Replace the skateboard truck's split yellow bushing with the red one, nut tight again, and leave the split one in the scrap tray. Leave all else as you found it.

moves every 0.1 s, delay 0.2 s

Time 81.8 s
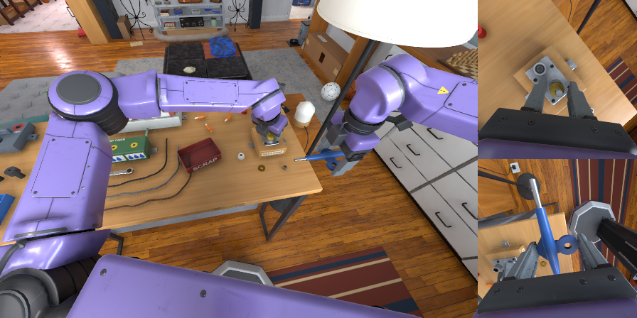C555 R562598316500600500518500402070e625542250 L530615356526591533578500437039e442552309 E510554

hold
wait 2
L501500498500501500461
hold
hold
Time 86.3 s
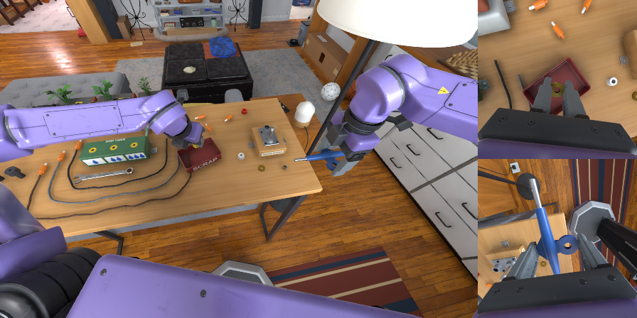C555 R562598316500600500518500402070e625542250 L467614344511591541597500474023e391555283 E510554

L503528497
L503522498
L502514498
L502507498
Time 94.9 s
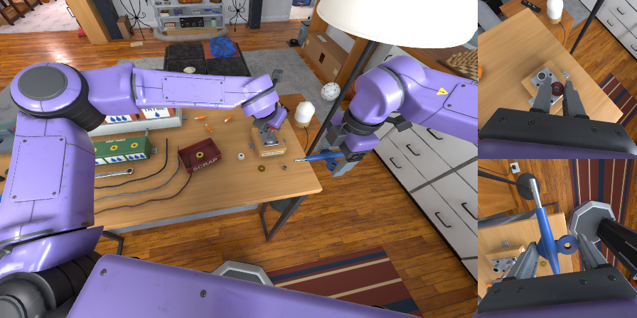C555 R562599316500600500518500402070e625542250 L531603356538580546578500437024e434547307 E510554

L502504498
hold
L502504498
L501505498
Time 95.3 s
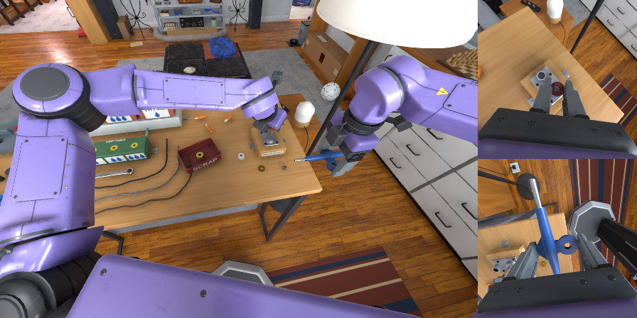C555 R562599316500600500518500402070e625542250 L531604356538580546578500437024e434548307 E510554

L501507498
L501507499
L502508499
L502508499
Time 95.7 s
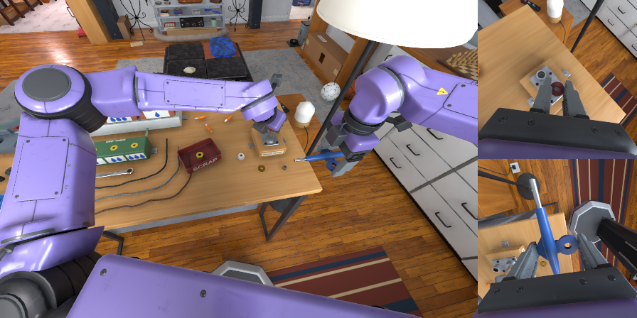C555 R562599316500600500518500402070e625542250 L531605356538580546578500437024e434548307 E510554

L502508498
L502507498
L502507498
L502507498
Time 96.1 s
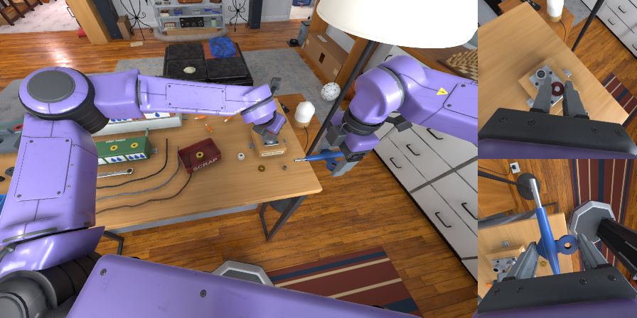C555 R562599316500600500518500402070e625542250 L531608356538580546578500437023e434549308 E510554

L501507498
L501507499
L501507499
L502508499
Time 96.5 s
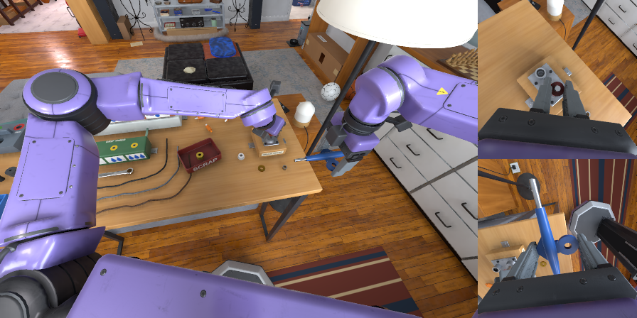C555 R562599316500600500518500402070e625542250 L531610356538580546578500437023e435550308 E510554

L502508498
L502508498
L502507498
L501507498
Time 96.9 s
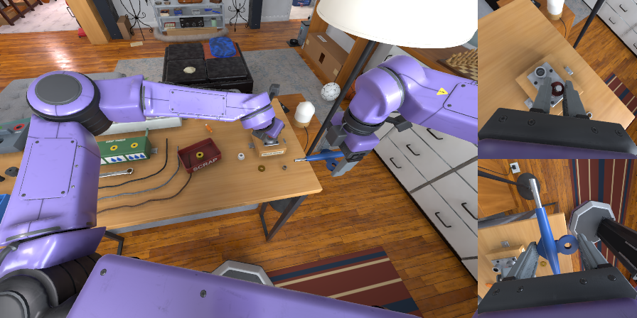C555 R562599316500600500518500402070e625542250 L531612356538580546578500437023e435551308 E510554

L501507498
L501507498
L502506498
hold
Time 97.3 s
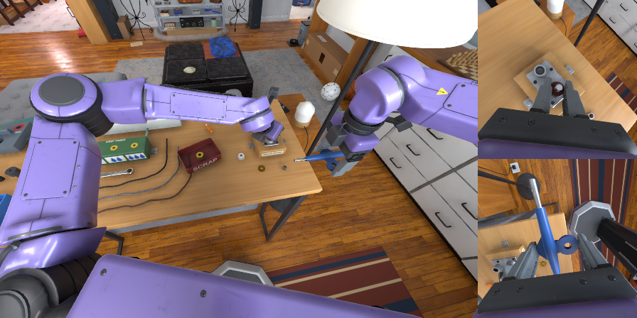C555 R562599316500600500518500402070e625542250 L531615356538580546578500437023e435552309 E510554

hold
hold
L502502499500501500516
hold
hold
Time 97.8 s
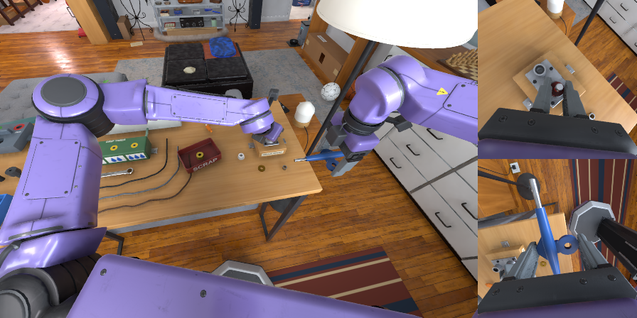C555 R562599316500600500518500402070e625542250 L531616356538580547578500437023e435553309 E510554

hold
L501494498
L501484498
L501471498e482497495
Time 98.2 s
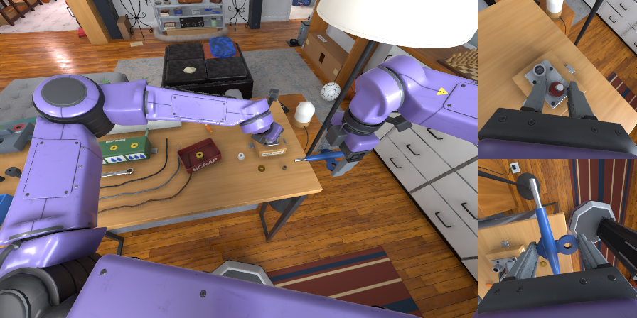C555 R562599316500600500518500402070e625542250 L531616356538580546577500437039e435553309 E510554

L502461498e482494494
R498500504 L492460497499498501500
R489501516 L476464495498494501500
R479502528 L456475493497490502500
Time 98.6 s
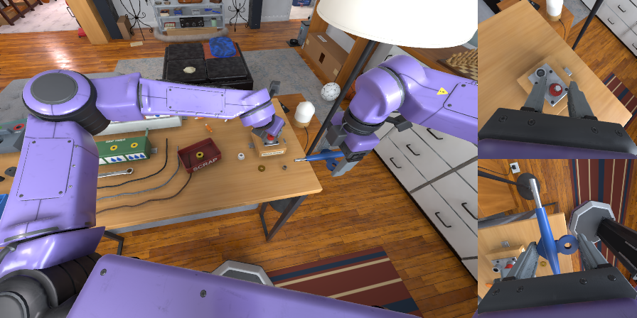C555 R562598316500600500518500402070e625542250 L531608356538580546577500437039e434550308 E510554

R471502538 L440486491496486502500
R466502543 L429495490495484502500
R465502544 L426499489495483502500
R466502544 L426500488496483502500
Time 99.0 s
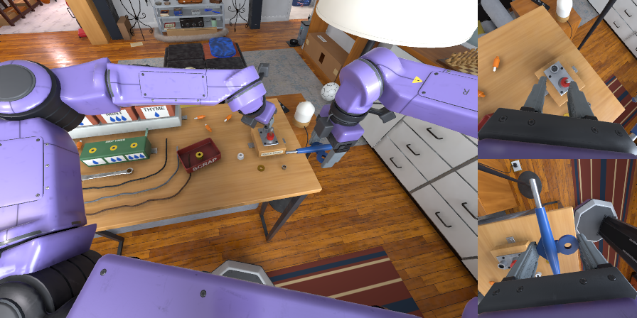C555 R556599324500600499518499402070e619541258 L518598354533582548583500444039e424545303 E510554

R466503544 L426500487496483502500
R467503544 L427500487496483503500
R466504544 L429500488497483502500
R468505540 L436500489497485502500
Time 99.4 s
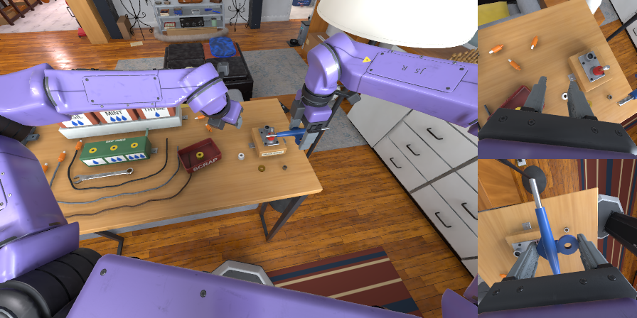C555 R544599340500600499518499402070e605540271 L493597351522584549592498461039e407545294 E510554

R471509532500499500500 L448501491498487502500
R479513520 L465500493498491502500
R489518510 L482500495
R498517502
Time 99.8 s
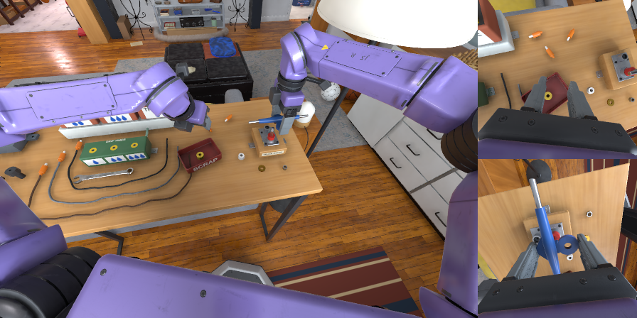C555 R533601354500600499518499402070e588543282 L471597348512586550598499478039e393550282 E510554

R503513497 L501501498500499501500
hold
hold
hold
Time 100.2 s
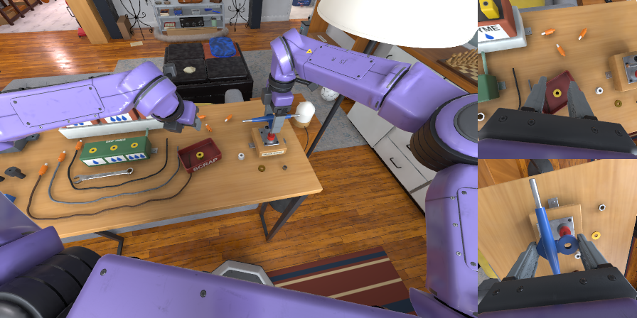C555 R529605359500600500517500402070e583546285 L465597347509587549598500482039e390551280 E510554

hold
hold
R500504492 L504499498
R499504492 L504498498
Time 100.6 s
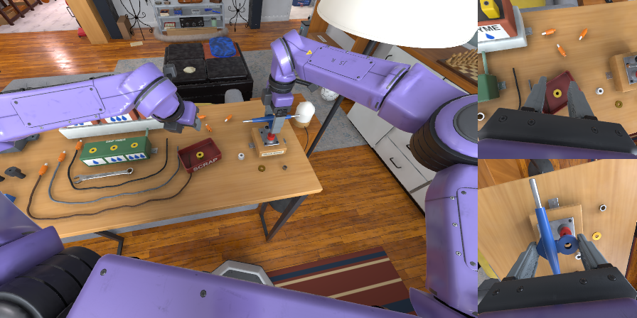C555 R529605359500600500517500402070e584547285 L465597347509586549598500483039e390551280 E510554

hold
hold
hold
hold
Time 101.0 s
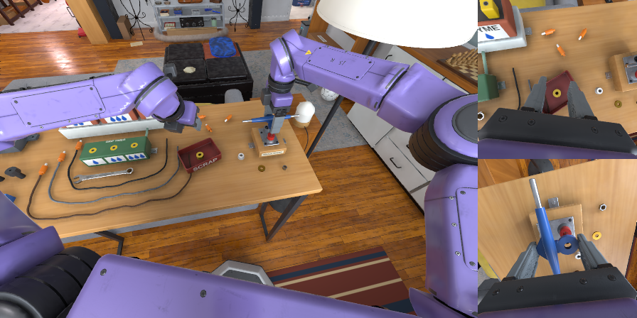C555 R529605359500600500517500402070e583547285 L466597347509587549598500483039e390551280 E510554

hold
R503505492
R503506492 L502500499
R503507492
R502507492
R501508493
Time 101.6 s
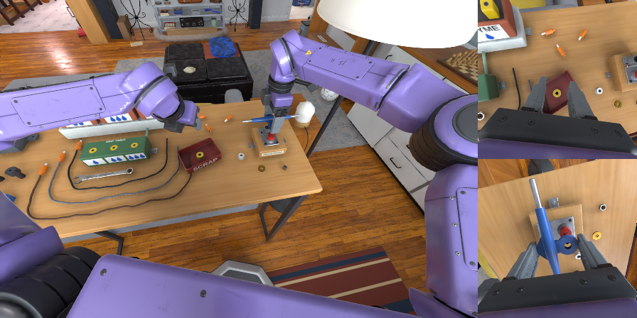C555 R529605359500600500517500402070e583547285 L466597347509586549598500483039e390551280 E510554

R501508493
R501509493
R502509493
R502510493
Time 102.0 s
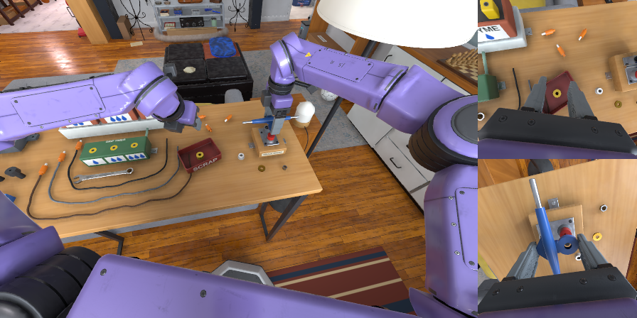C555 R529607359500600500517500402070e583547285 L466597347509586549598500483039e390551280 E510554

R502510493
R501510493
R501510493
R501510493
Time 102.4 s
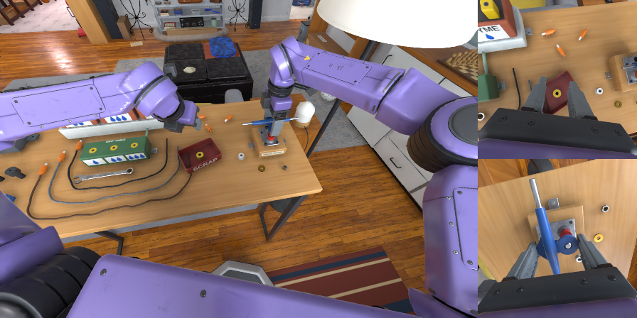C555 R529609359500600500518500402070e584548285 L466597347509586549598500483039e390551280 E510554

R502509493
R502509493
R502509493
R502509494
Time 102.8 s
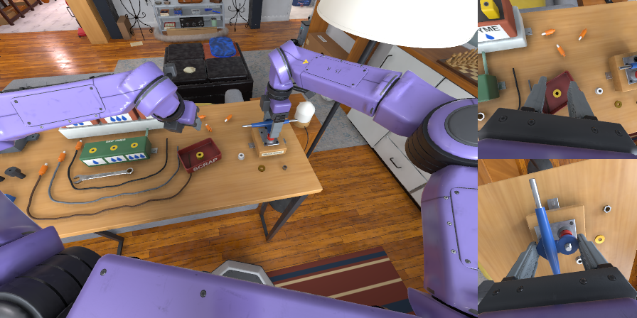C555 R529611359500600499518499402070e584549286 L466597347509586549598500483039e390551280 E510554

R502509494
R502509494
R502510494
R502509494
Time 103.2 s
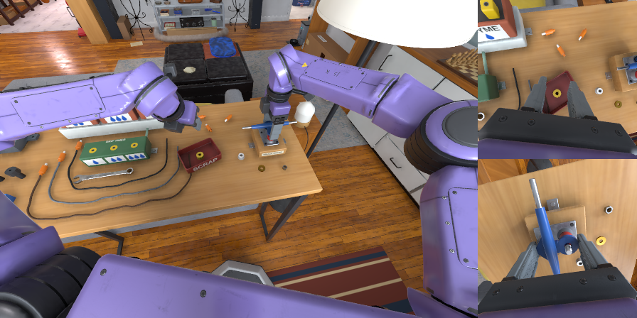C555 R529613359500600499518499402070e584550286 L466597347509586549598500483039e390551280 E510554

R502508494
R502506494
hold
hold
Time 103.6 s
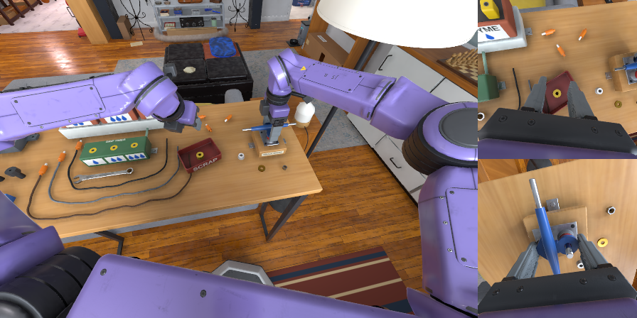C555 R529615359500600499518499402070e584551286 L466597347509586549598500483039e390551280 E510554

hold
R502504494500500499516
hold
hold
hold
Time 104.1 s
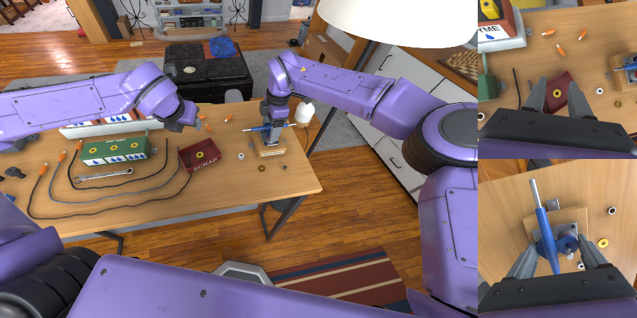C555 R529615359500600500517500402085e584551286 L466597347509586549598500483039e390551280 E510554

R502494494499499500500
R501476493
R499463491501493500495
R493466489504483501500
R488479487508470502492
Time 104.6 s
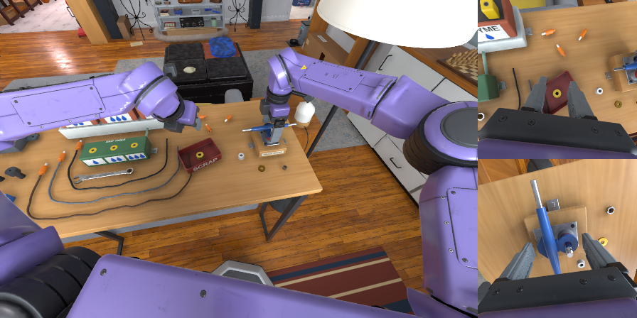C555 R529613359500600500517500401086e584550286 L466597347509587549598500483039e390551280 E510554

R483494485511458502500
R479505484514451501492
R476509483516447499500
R475510484518447498492
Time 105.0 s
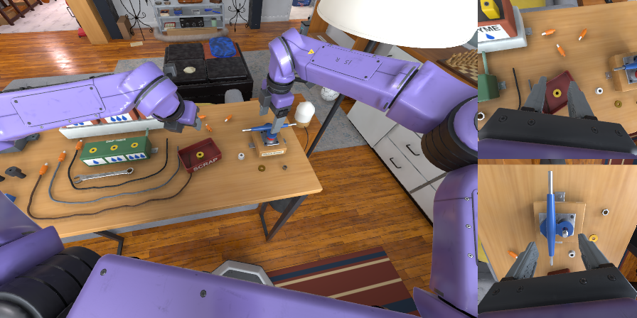C555 R525603357497600507544508410073e587545283 L466597347509586549598500483039e390551280 E510554

R475510483519447496500
R476509484520448494492
R477510485521448492500
R479510486521449490493e481500507
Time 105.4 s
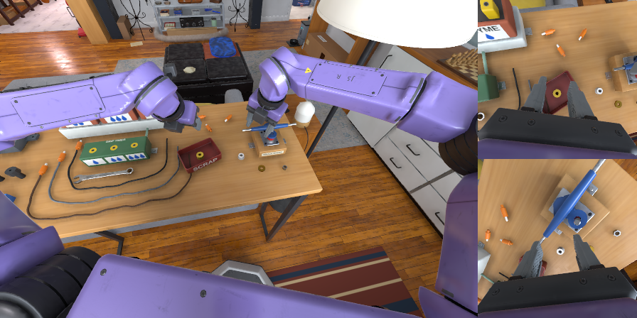C555 R516606352490597523587520455057e593545281 L466597347509587549598500483039e390551280 E510554

R481511487522450487500e480499507
R483516488521457488500
R485528488515470491500
R488537489508484495500
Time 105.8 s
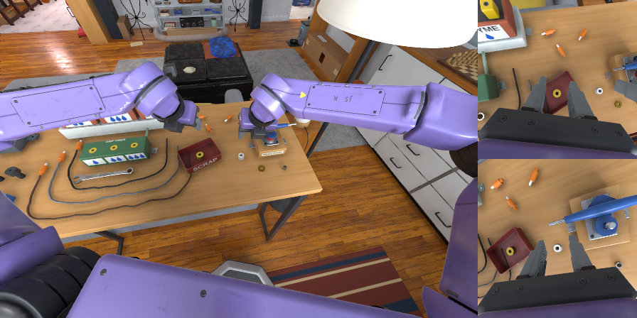C555 R508609347482591537598512517042e595544280 L466597347509587549598500483039e390551280 E510554

R494538493
R498530496
R501518498
hold
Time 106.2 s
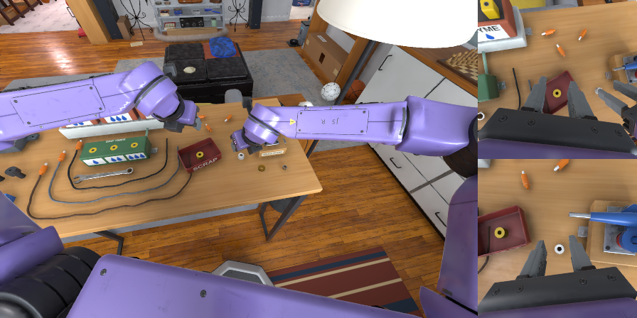C555 R503619345479587544590500544042e593547282 L466597347509586549598500483039e390551280 E510554

hold
R503501498
hold
hold
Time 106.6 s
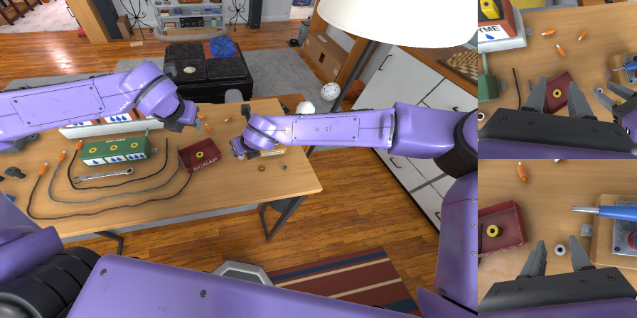C555 R503623344478587544590500544042e593549283 L466597347509586549598500483039e390551280 E510554

hold
R503501499
R504501499
hold
R504501499
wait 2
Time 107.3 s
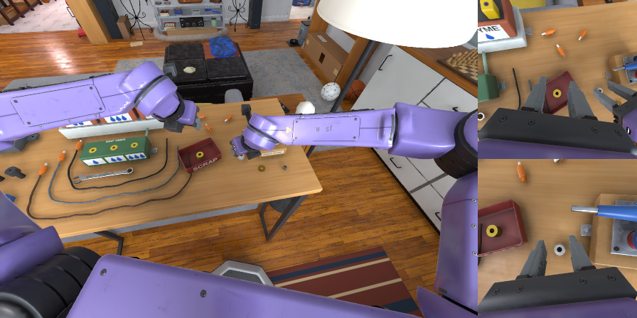C555 R503623344478587544590500544042e593549283 L466597347509586549598500483039e390551280 E510554

hold
R502506499
R502512498
R502516498
R502516498
R502511498
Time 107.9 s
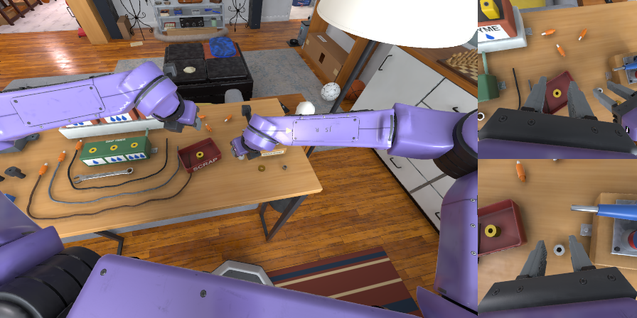C555 R503624344478587544590500544042e593549283 L466597347509586549598500483039e390551280 E510554

R503507498501500500500
hold
R503502498501500500460
R503501499500500500460
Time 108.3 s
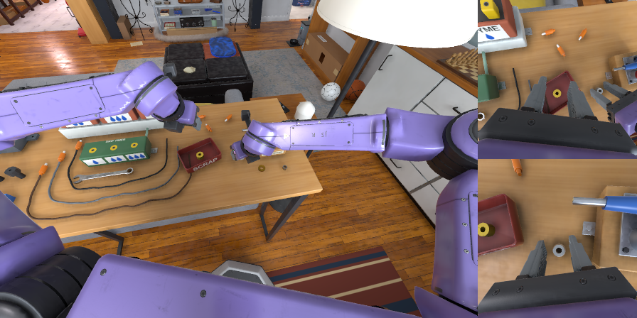C555 R503628344478587544590500544042e592551284 L466597347509586549598500483039e390551280 E510554

R503501499500500500469
hold
R502498499
R502484498
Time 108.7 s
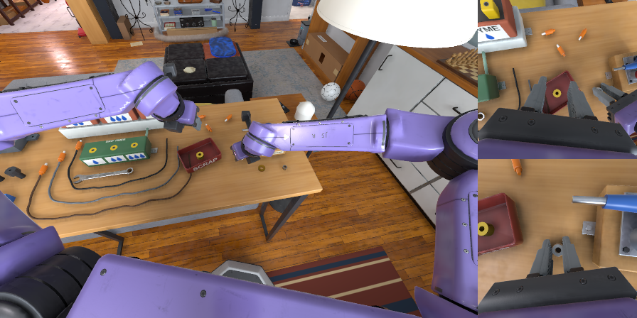C555 R503628344478587544590500544021e593551284 L466597347509586549598500483039e390551280 E510554

R504466499
R512448503500502499500
R523438508500504500500
R541442517500509500500
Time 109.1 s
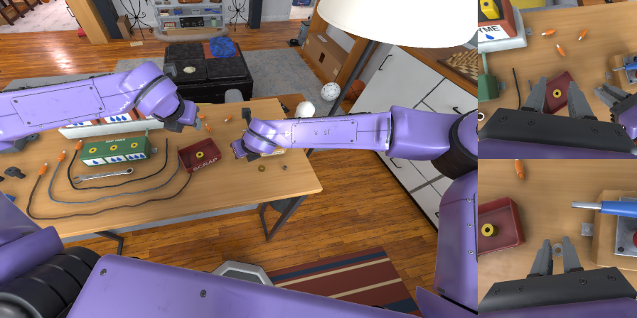C555 R503624344478587544590500544021e593549282 L466597347509587549598500483039e390551280 E510554

R556453524500513500500
R562466527500515500500
R558478526500514500500
R542495518500510499500
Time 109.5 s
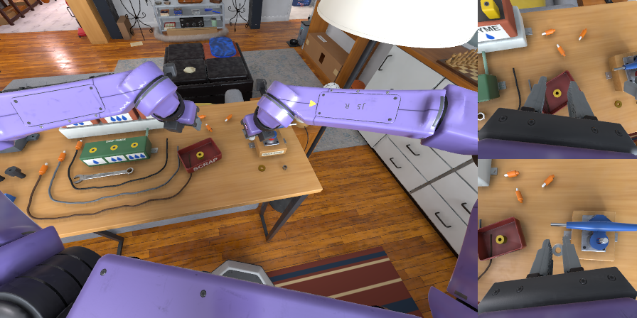C555 R514605349482587546593500537021e600542276 L466597348509586549598500483039e390551280 E510554

R526509510
R512513503
hold
R503505499
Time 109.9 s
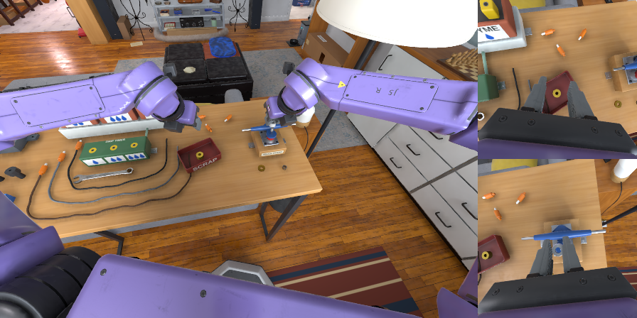C555 R528600357488587547597500525021e605542272 L466597347509586549598500483039e390551280 E510554

hold
R503502498
hold
hold
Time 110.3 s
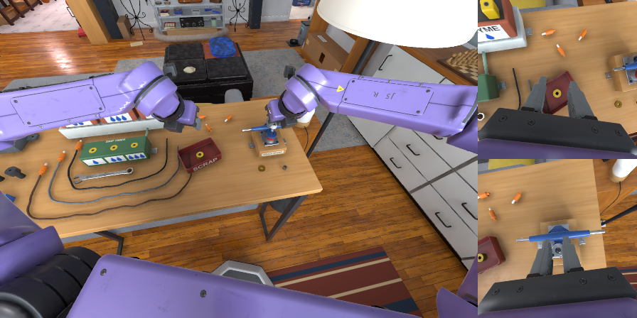C555 R529602357488587548597500524021e606543273 L466597347509586549598500483039e390551280 E510554

R503501498
R503502498
R503503498
R503504498
R503504498
R503505498
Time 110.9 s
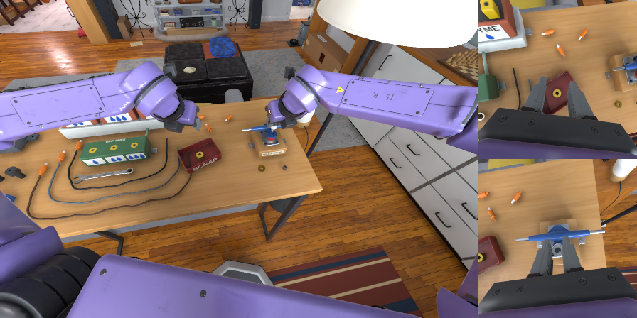C555 R529603357488587548597500524021e606543273 L466597347509586549598500483039e390551280 E510554

hold
R503505498
R503506499
R503507499
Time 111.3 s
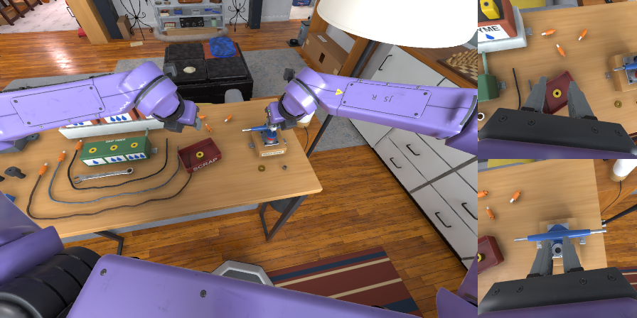C555 R529604357488587548597500524021e606543273 L466597347509586549598500483039e390551280 E510554

R503507499
R502507498
R503507498
R503507498
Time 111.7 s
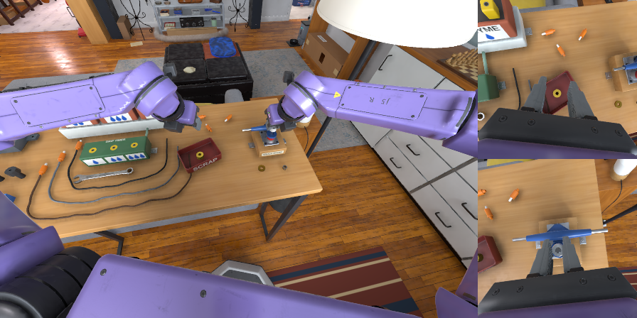C555 R529606357488587547597500524021e606544273 L466597347509586549598500483039e390551280 E510554

R503507499
R503507499
R502507498
R502507498
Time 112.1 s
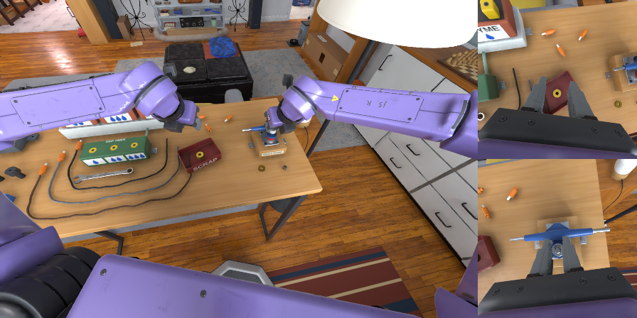C555 R529608357488587548597500524021e606545274 L466597347509586549598500483039e390551280 E510554

R503507498
R503506498
hold
hold
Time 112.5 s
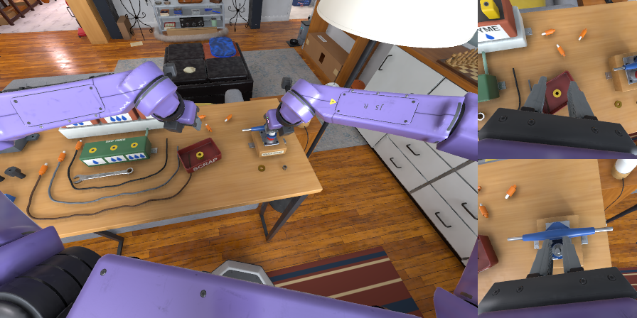C555 R529610357488587548597500524021e606545274 L466597347509586549598500483039e390551280 E510554

R503502499
hold
hold
R503502499500500500515
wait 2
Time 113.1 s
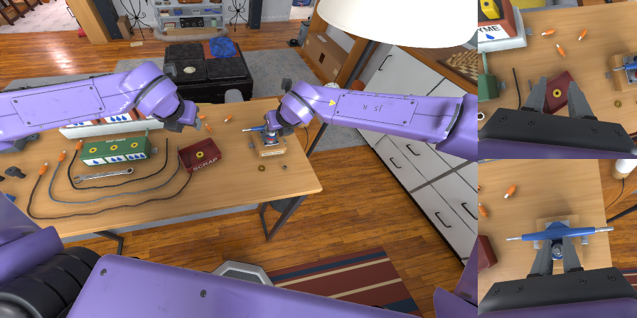C555 R529611357488587548597500524021e606546274 L466597348509586549598500483039e390551280 E510554

hold
R503491498
R503476498
R500470489500499500500
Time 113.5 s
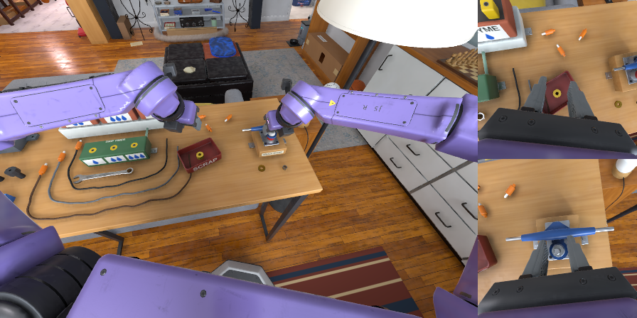C555 R529611357488587547597500524036e606546274 L466597347509587549598500483039e390551280 E510554

R493478473500497500503
R487496456499494499505
R483516443498491499500
R483532444498491499500
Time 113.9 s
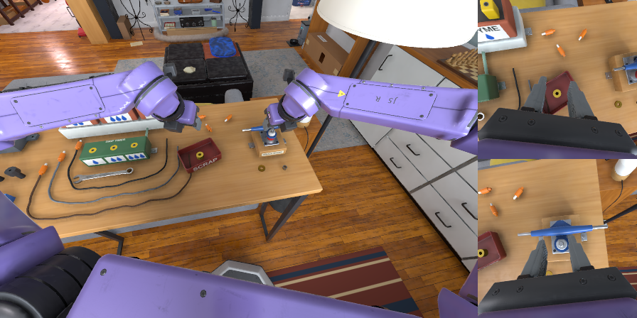C555 R528603352487587547597500526041e607543272 L466597347509587549598500483039e390551280 E510554

R487545453498493500500
R492549468
R497545482
R500532492
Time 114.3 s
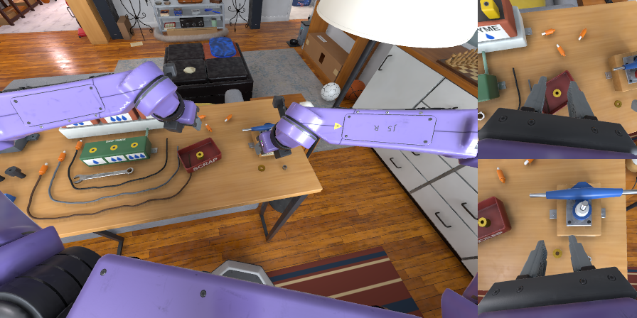C555 R522613336484588544594500535041e609543270 L466597348509586549598500483039e390551280 E510554

R502518497
hold
hold
hold
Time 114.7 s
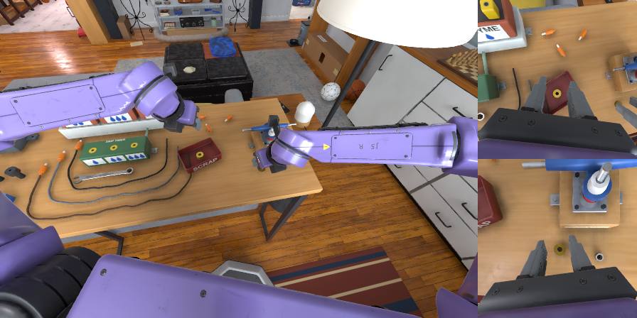C555 R521623333483588544593500536041e608547273 L466597347509587549598500483039e390551280 E510554

hold
R503507499
R503512499
R503516498
R503516499
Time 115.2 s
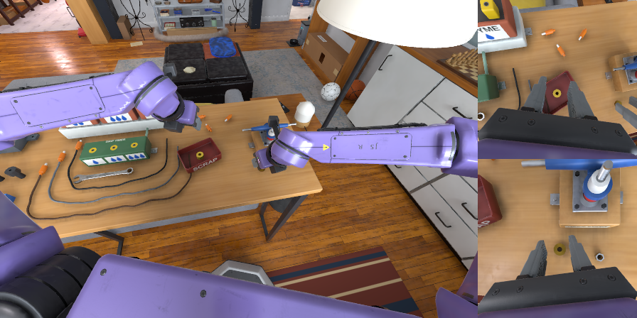C555 R521623333483588544593500536041e608547273 L466597347509586549598500483039e390551280 E510554

R503512499
hold
hold
R503501498500500499460
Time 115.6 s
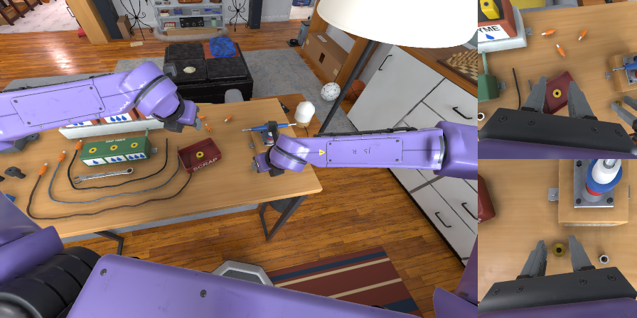C555 R521628333483588543593500536041e608549274 L466597347509586549598500483039e390551280 E510554

hold
hold
hold
R503499499
